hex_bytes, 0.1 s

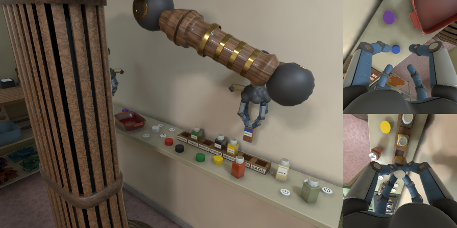R 374 447 980, 0 100 0, 96 0 29, 27, tips 0 -23 179, 24 0 179, 0 23 178, -23 0 179. L -442 495 1569, 0 100 0, 77 0 -64, 75, tips 0 47 179, 47 0 179, 0 -47 179, -47 0 179. Base. Camera 1531, 0 39 92, 100 -1 0

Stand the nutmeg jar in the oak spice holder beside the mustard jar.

7FA7F984A800800800EFA8008008008008008008008008008008008008008008008008008009DF800800800800800800800800800800800800800800800
